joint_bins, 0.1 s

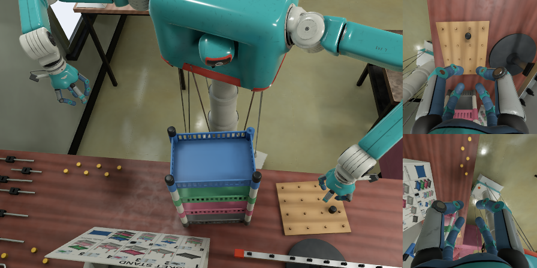R joints 69 84 -60 114 105 -84 -115, 403 -331 414, 0 15 -99, -95 32 5, 35, tips 0 -24 123, 24 0 123, 0 24 123, -24 0 123. L joints 50 98 -85 115 -95 52 100, 306 498 219, 0 0 -100, 33 94 0, 34, tips 0 24 123, 24 0 123, 0 -24 123, -24 0 123. Torso joints 603. Base. Camera 788 326 1168, -46 -27 -85, -42 91 -6

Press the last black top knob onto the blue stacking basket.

128 128 128 128 128 128 128 70 128 128 128 128 128 128 128 128 128 128 128 128 119 124 125 117 128 117 121 69 128 128 128 128 128 128 128 128 128 128 128 128 128 128 128 128
